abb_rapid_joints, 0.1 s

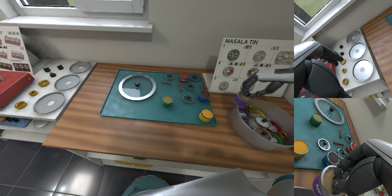R joints 135 111 -111 107 107 -73 -40, 375 -496 164, 5 2 -100, 81 59 5, 6, tips 15 35 124, 24 57 125, 6 56 125. L joints 35 105 18 112 105 -89 26, 387 415 398, 0 0 -100, -100 0 0, 96, tips 15 12 123, 21 -106 124, 4 -106 125. Torso joints 246. Base. Head -11 50. Camera 169 -15 495, 62 -13 -77, -20 -98 0
T_ROB_R: MoveAbsJ [134.5,111.0,-110.6,107.0,106.5,-72.7,-39.6], vmax, fine, tool0;
T_ROB_R: g_MoveTo 6.1;
T_ROB_R: Set_thumb [15.3,35.3,123.9];
T_ROB_R: Set_index [23.6,56.9,125.2];
T_ROB_R: Set_middle [6.4,55.9,124.8];
T_ROB_L: MoveAbsJ [34.6,105.1,18.0,112.4,105.5,-88.6,26.2], vmax, fine, tool0;
T_ROB_L: g_MoveTo 96.0;
T_ROB_L: Set_thumb [15.1,12.0,123.1];
T_ROB_L: Set_index [21.2,-105.6,124.2];
T_ROB_L: Set_middle [4.1,-106.2,125.3];
Set_torso [245.6];
Set_base [0.0,0.0,0.0];
Set_head [-11.4,50.5];

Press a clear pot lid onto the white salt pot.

T_ROB_R: MoveAbsJ [135.4,112.1,-109.3,98.6,106.9,-76.6,-46.0], vmax, fine, tool0;
T_ROB_R: g_MoveTo 0.0;
T_ROB_R: Set_thumb [15.5,46.5,120.1];
T_ROB_R: Set_index [22.3,50.9,123.2];
T_ROB_R: Set_middle [6.1,50.2,122.0];
T_ROB_L: MoveAbsJ [34.5,105.1,17.9,112.5,105.3,-88.5,26.3], vmax, fine, tool0;
Set_torso [246.4];
Set_base [-0.1,-0.2,0.0];
